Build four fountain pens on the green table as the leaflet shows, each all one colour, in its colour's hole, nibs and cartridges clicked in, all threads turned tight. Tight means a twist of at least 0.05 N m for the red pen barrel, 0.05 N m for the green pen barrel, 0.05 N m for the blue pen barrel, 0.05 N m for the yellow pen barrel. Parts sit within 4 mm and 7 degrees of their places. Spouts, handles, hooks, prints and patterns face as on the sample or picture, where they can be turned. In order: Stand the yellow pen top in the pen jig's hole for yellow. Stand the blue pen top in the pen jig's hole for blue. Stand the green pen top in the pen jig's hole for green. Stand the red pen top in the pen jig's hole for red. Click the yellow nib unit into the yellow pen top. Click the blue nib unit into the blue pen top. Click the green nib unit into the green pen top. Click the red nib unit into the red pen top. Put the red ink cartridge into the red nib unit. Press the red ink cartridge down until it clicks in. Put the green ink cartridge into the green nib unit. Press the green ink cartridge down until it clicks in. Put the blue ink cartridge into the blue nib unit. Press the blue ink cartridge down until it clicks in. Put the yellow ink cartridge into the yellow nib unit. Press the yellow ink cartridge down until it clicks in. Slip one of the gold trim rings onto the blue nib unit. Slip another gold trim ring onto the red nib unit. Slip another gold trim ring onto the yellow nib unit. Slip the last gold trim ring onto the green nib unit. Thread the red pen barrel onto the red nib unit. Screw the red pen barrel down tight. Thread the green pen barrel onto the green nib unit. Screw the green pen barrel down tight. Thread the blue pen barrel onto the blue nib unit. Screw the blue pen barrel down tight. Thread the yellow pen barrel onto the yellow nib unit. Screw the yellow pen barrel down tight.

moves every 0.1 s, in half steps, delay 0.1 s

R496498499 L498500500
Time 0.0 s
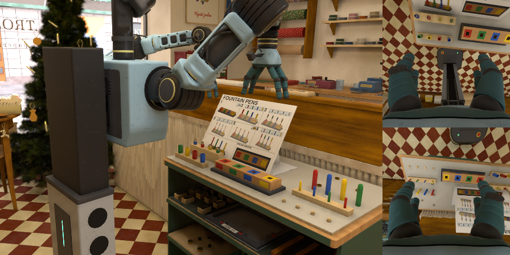C514 R558538510500600500432500573112t519434631i519566631m481566631r481434631e536483436 L511548581500600500569500427112t519566631i519434631m481434631r481566631e440506605

R498498500 B503496498
B509486493
B518472486
L509500495 B525460480
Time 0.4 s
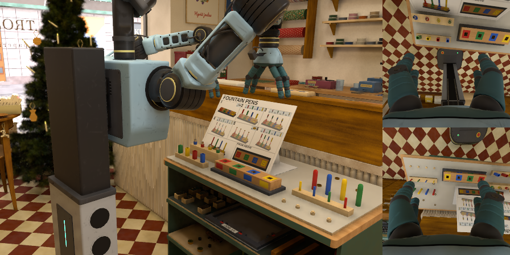C514 R563537507501600500433501574112t519434631i519566631m481566631r481434631e541483433 L517547579501600500567499426112t519566631i519434631m481434631r481566631e448506604

B530453477
B530453476
B527458478
B521467483
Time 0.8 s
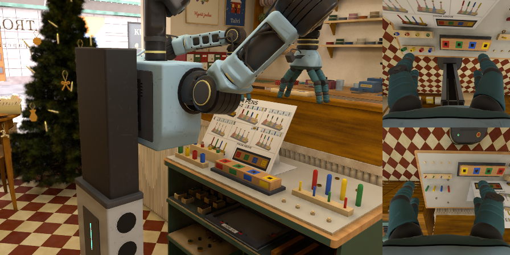C514 R589538492499600500438499578112t519434631i519566631m481566631r481434631e559483421 L548548566499600500562501422112t519566631i519434631m481434631r481566631e477506597

B512480491
hold
hold
hold
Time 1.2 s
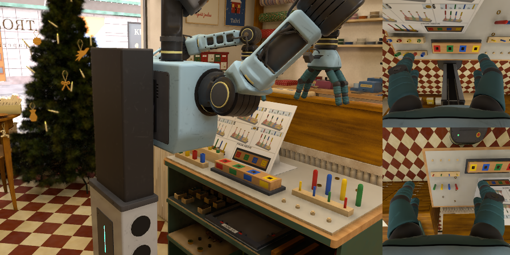C514 R593537488500600500439500579112t519434631i519566631m481566631r481434631e563483417 L553547563500600500561500421112t519566631i519434631m481434631r481566631e484506595

hold
hold
hold
hold
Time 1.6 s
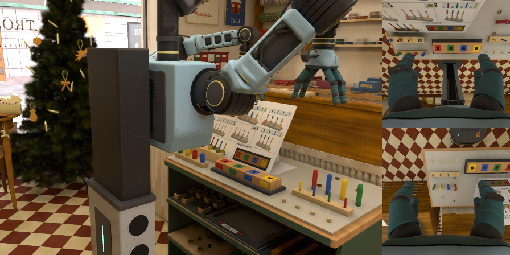C514 R593538488500600500439500579112t519434631i519566631m481566631r481434631e563483418 L553548563500600500561500421112t519566631i519434631m481434631r481566631e484506595

hold
hold
hold
R498500500 L498500500
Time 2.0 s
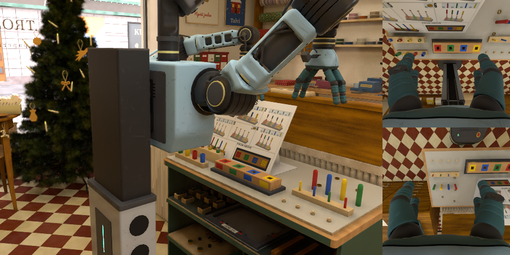C514 R593538488500600500439500579112t519434631i519566631m481566631r481434631e563483418 L553548563500600500561500421112t519566631i519434631m481434631r481566631e484506595

hold
Lt500495500i500505500m500505500r500495500
L489504504t500488500i500512500m500512500r500488500
L478512511t500488500i500512500m500512500r500488500
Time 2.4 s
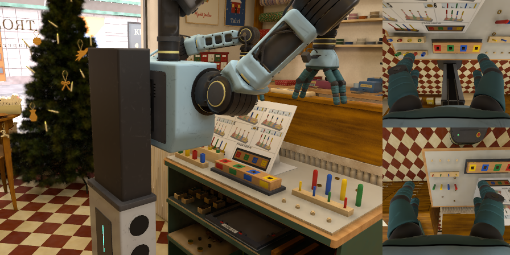C514 R593538488500600500439500579112t519434631i519566631m481566631r481434631e563483418 L553548563500600500561500421106t519561631i519439631m481439631r481562631e484506595

L461526520t500489500i500511500m500511500r500489500
L443538530t500489500i500511500m500511500r500489500
L427548540t500489500i500511500m500511500r500489500
L419552544t500489500i500511500m500511500r500489500
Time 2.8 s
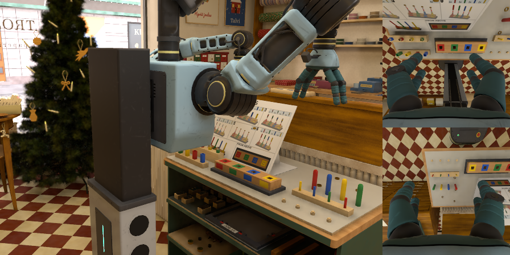C514 R593538488500600500439500579112t519434631i519566631m481566631r481434631e563483417 L545553568500600500561500421078t519546631i519452631m481452631r481548631e476509600

L417556544t500489500i500511500m500511500r500489500
L417556544t500489500i500511500m500511500r500489500
L419556542t500489500i500511500m500511500r500489500
L419556542t500488500i500512500m500512500r500488500
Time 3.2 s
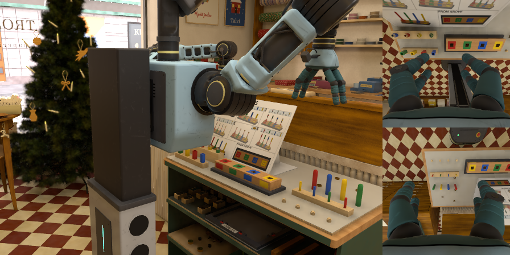C514 R593538488500600500439500579112t519434631i519566631m481566631r481434631e563483417 L531563575500600500561500421052t519533631i519464632m481464632r481536631e461516606

L419554542t500495500i500512500m500512500r500488500
L419556544t500495500i500506500m500506500r500494500
L419554544i500502499m500502499r500498499
L419556542t500490498i500511497m500511497r500489497
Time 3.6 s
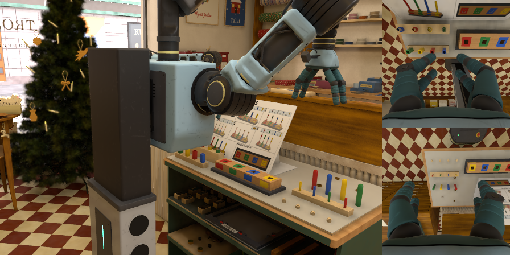C514 R593538488500600500439500579112t519434631i519566631m481566631r481434631e563483418 L518573583500600500561500421035t519525631i519474631m481474631r481526631e445522608

L417556542t500499500i500502500m500502500r500498500
L419556542
L419558542i500497501m500497501
L423560541
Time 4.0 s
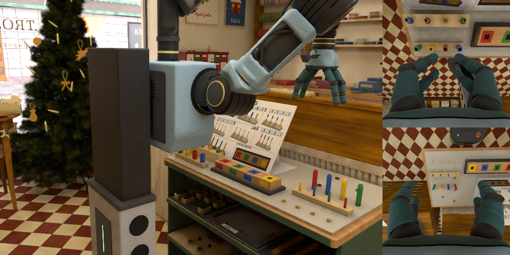C514 R593538488500600500439500579112t519434631i519566631m481566631r481434631e563483418 L504582590500600500561500421031t519524631i519477631m481477631r481523631e429529605

L436566533
L450576525
L470582514
L485586506
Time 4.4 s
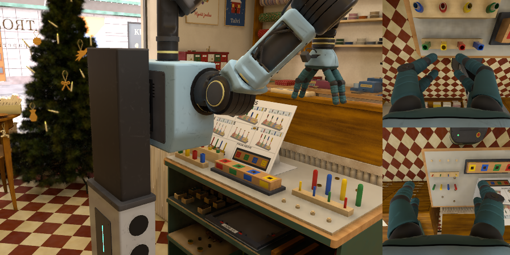C514 R592538488500600500439500579112t519434631i519566631m481566631r481434631e563483418 L495595596500600500561500421032t519524631i519476631m481476631r481524631e419532601

L496580501
L498572500
L498556498
L498538498
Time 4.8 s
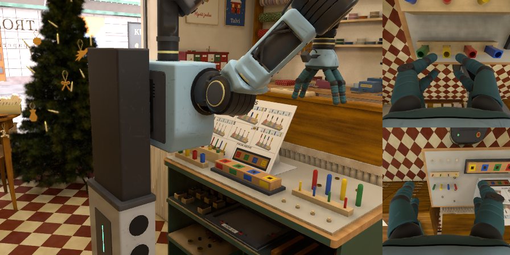C514 R593538489500600500439500579112t519434631i519566631m481566631r481434631e563483418 L495608596499600500561500421032t519524631i519476631m481476631r481524631e421534601

R498498498 L498524498
L498514498
hold
L500502500
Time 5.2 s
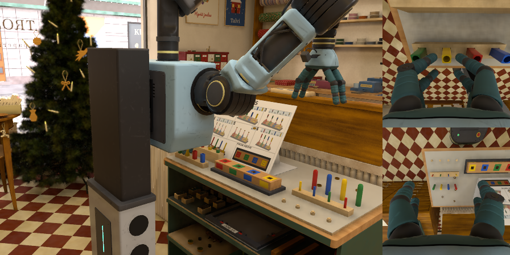C514 R593538489500600500439500579112t519434631i519566631m481566631r481434631e563483418 L494611596500600500561500421032t519524631i519476631m481476631r481524631e421535602

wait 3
L498500498
hold
L498498498t500494500i500510500m500510500r500494500
L500496498500498498500
Lt500494500i500505500m500505500r500494500
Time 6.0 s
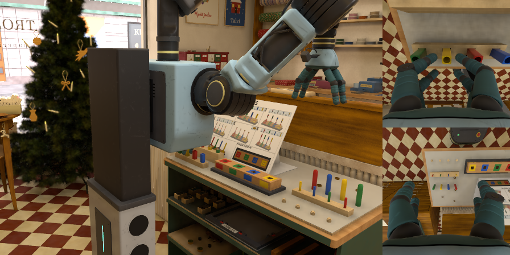C514 R593538489500600500439500579112t519434631i519566631m481566631r481434631e563483418 L494611596500600500561500421026t519522631i519480631m481480631r481522631e421535602

L500498498t500494500i500505500m500505500r500494500
L498500498t500498499i500502499m500502499r500498499
Lt500495498i500508497m500508497r500493497
Lt500498499i500502499m500502499r500497499
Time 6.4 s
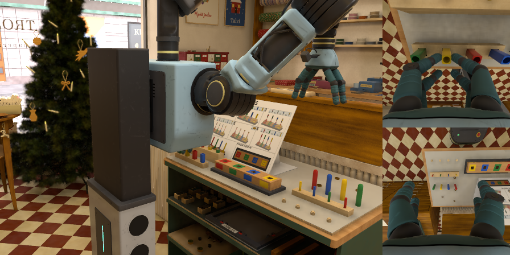C514 R593538489500600500439500579112t519434631i519566631m481566631r481434631e563483418 L495611596501600500562500421015t519516631i519485631m481486631r481516631e421535601

Lt500495499i500506498m500506498r500493498
L498494498t500492497i500510496m500508497r500491497
L498482498t500491497i500513495m500510496r500490496
L500460498
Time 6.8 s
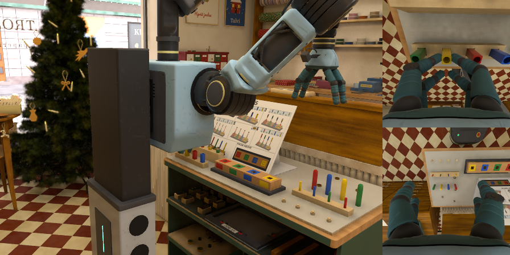C514 R593538489500600500439500579112t519434631i519566631m481566631r481434631e563483418 L495611596501600500562500421011t519514630i519486630m481493628r481508628e421535601

L500430498
L505414493
L517416478
Re502500502 L537434457e543480521
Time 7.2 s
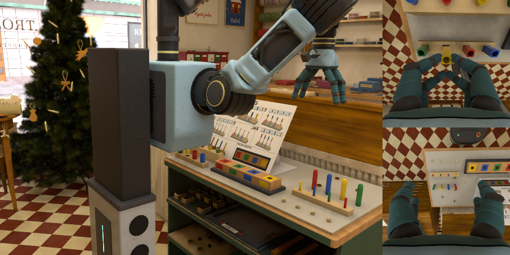C514 R593537489500600500439500579112t519434631i519566631m481566631r481434631e563483418 L495600595501600500562500421011t519514630i519486630m481494628r481507628e419533601

L561460432500500502500
L582480411
L597492393
L604498384
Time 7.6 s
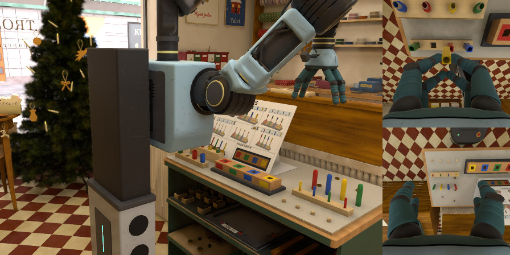C514 R593537489500600500439500579112t519434631i519566631m481566631r481434631e563483418 L506593584500600501562501421011t519514630i519486630m481494628r481507628e436529607

L607500379e676482510
L609500379e673482494
L609498377
L609498379
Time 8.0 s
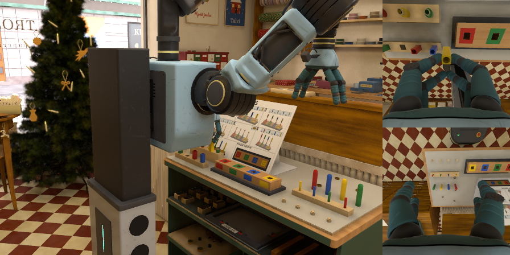C514 R593538489500600500439500579112t519434631i519566631m481566631r481434631e563484418 L524593565499600501562501421011t519514630i519486630m481494628r481507628e466526607

L609498377
L609500379
L607500379
L607500379
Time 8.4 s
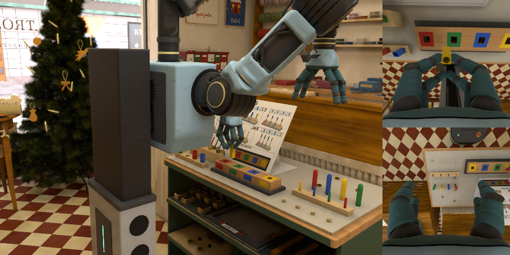C514 R593538488500600500439500579112t519434631i519566631m481566631r481434631e563484418 L540593547499600501562502421011t519514630i519486630m481494628r481507628e486526599

L607498381
L597500391
L582500409
L558506434
